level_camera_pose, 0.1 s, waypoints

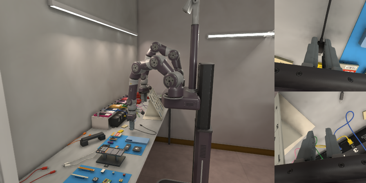R 58 406 1569, 0 100 0, -71 0 -71, 24. L -49 569 1329, 0 100 0, -29 0 -96, 14. Base. Camera 1408, 0 20 98, 100 1 0
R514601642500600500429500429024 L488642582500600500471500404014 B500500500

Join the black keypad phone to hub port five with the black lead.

R510610635500600500430500429024 L488642582500600501471501404000 B500499500
